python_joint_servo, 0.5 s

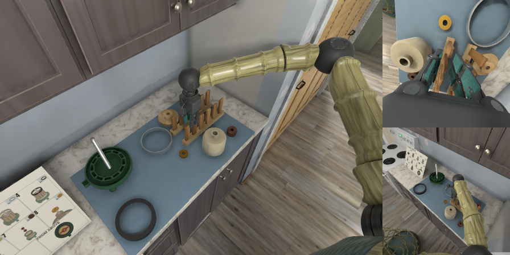R joints 109 49 64 99 100 77 -43, 771 -285 176, -1 -1 -100, 100 -2 -1, 26. Torso joints 757. Base. Camera 336 187 923, 42 -46 -78, -74 -68 0
arm.servo_j([1.900, 0.858, 1.111, 1.730, 1.750, 1.349, -0.751])
arm.gripper.move(0.026)
torso.move(0.757)
base.move(0.000, 0.000, 0.000)

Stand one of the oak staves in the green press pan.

arm.servo_j([1.890, 0.843, 1.109, 1.720, 1.746, 1.337, -0.737])
